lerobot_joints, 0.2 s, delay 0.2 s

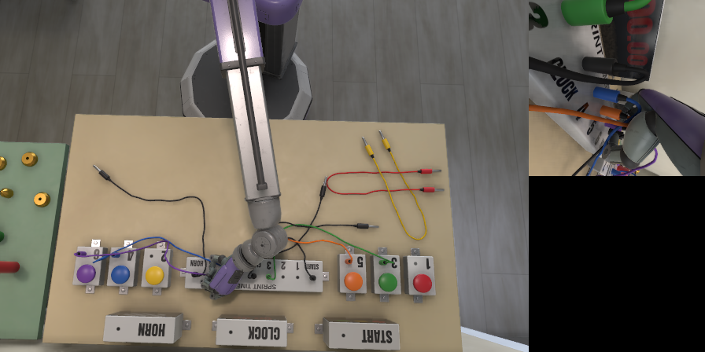R joints -32 73 262 -61 -61 25, 785 257 58, 13 -76 -63, 97 22 -7, 11, tips 17 26 105, 17 68 106, 6 35 82, -9 30 77, -18 31 66. Torso joints 699. Base. Camera 718 388 1120, -21 -9 -97, -38 92 0
{"j1.pos": -31.8, "j2.pos": 73.3, "j3.pos": 261.6, "j4.pos": -60.7, "j5.pos": -61.4, "j6.pos": 25.0, "grip.pos": 11, "thumb_x.pos": 17.2, "thumb_y.pos": 25.8, "thumb_z.pos": 104.7, "index_x.pos": 17.4, "index_y.pos": 67.8, "index_z.pos": 105.7, "middle_x.pos": 6.4, "middle_y.pos": 35.0, "middle_z.pos": 82.1, "ring_x.pos": -9.0, "ring_y.pos": 30.4, "ring_z.pos": 76.6, "little_x.pos": -17.6, "little_y.pos": 31.3, "little_z.pos": 66.1, "t1.pos": 699.2, "forward.pos": 0.0, "left.pos": 0.0, "turn_left.pos": 0.0}

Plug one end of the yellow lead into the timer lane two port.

{"j1.pos": -32.7, "j2.pos": 75.1, "j3.pos": 259.6, "j4.pos": -59.9, "j5.pos": -63.1, "j6.pos": 23.7, "grip.pos": 8, "thumb_x.pos": 17.8, "thumb_y.pos": 28.4, "thumb_z.pos": 104.1, "index_x.pos": 17.4, "index_y.pos": 66.7, "index_z.pos": 105.6, "middle_x.pos": 6.4, "middle_y.pos": 36.0, "middle_z.pos": 85.1, "ring_x.pos": -9.0, "ring_y.pos": 32.2, "ring_z.pos": 78.7, "little_x.pos": -17.6, "little_y.pos": 32.1, "little_z.pos": 70.7, "t1.pos": 699.3, "forward.pos": 0.0, "left.pos": 0.0, "turn_left.pos": 0.0}
